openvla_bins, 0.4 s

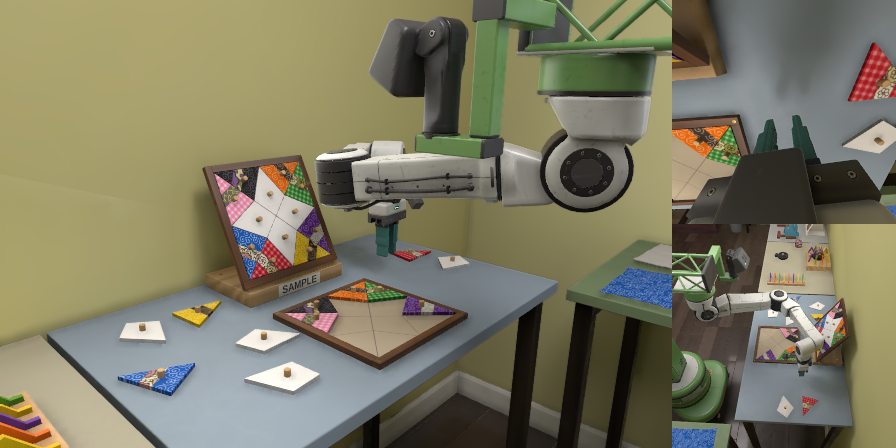R 122 62 1262, 0 97 25, 62 -20 76, 24. Base. Camera 1290, 0 -97 -26

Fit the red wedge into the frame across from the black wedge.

165 111 189 128 80 114 66 128 128 128
